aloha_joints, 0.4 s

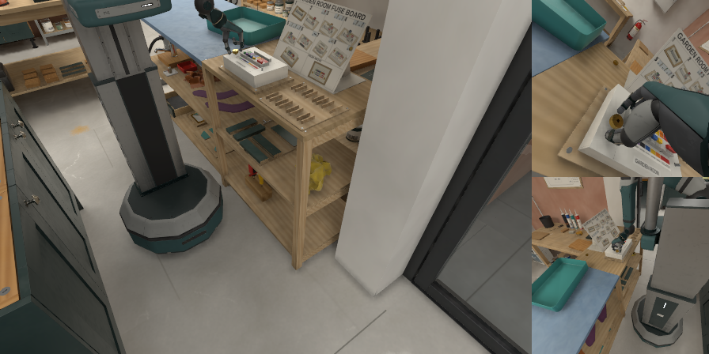R joints -84 55 125 -37 0, 94 452 945, 0 0 -100, 11 99 0, 23, tips 15 20 124, 15 74 125, 7 43 68. Torso joints 861. Base. Camera 1341 -216 1486, -61 39 -68, 57 82 -3
[-1.462, 0.963, 2.174, -0.644, 0.001, 0.24, 0.015, 0.020, 0.124, 0.015, 0.074, 0.125, 0.007, 0.043, 0.068, 0.861, 0.000, 0.000, 0.000]

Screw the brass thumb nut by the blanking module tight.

[-1.462, 0.957, 2.188, -0.652, 0.001, 0.25, 0.015, 0.019, 0.124, 0.015, 0.074, 0.125, 0.007, 0.043, 0.073, 0.861, 0.000, 0.000, 0.000]
